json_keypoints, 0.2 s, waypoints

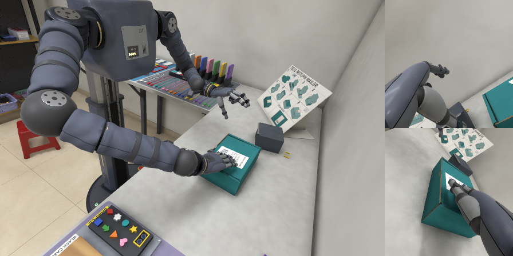R 555 -106 888, 8 26 -96, 25 93 27, 22, tips 55 104 75, 25 135 106, 1 147 108, -17 141 103, -40 123 85. L 517 166 1019, 78 -6 -62, -62 6 -78, 96, tips 15 12 123, 24 -106 124, 6 -106 126, -10 -40 66, -21 -39 59. Base. Camera 709 -591 1414, -38 74 -56, 85 52 12
{"right": {"points": [545.4, -136.6, 1003.2, 549.8, -125.2, 881.9, 560.4, -86.1, 893.3], "thumb": [55.3, 103.8, 74.8], "index": [24.6, 135.0, 105.6], "middle": [0.9, 146.7, 108.5], "ring": [-17.1, 140.5, 102.5], "little": [-40.2, 122.5, 85.4]}, "left": {"points": [423.6, 173.3, 1093.1, 481.5, 169.8, 973.1, 553.3, 162.9, 1064.0], "thumb": [14.7, 12.2, 122.9], "index": [23.7, -106.0, 124.1], "middle": [6.0, -106.5, 125.6], "ring": [-10.0, -39.8, 66.2], "little": [-21.4, -38.6, 59.3]}, "base": [0.0, 0.0, 0.000]}

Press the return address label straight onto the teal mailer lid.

{"right": {"points": [543.5, -134.5, 982.8, 546.8, -121.5, 862.5, 554.7, -91.5, 870.2], "thumb": [54.5, 103.8, 74.9], "index": [26.6, 136.1, 104.6], "middle": [5.9, 145.7, 109.5], "ring": [-18.1, 144.5, 97.5], "little": [-40.3, 122.5, 85.5]}, "left": {"points": [436.0, 198.1, 1100.0, 491.0, 195.8, 978.6, 565.0, 188.5, 1067.7], "thumb": [14.6, 12.1, 122.8], "index": [23.6, -106.0, 124.2], "middle": [5.9, -106.7, 125.6], "ring": [-10.1, -39.7, 66.3], "little": [-21.0, -38.4, 58.6]}}
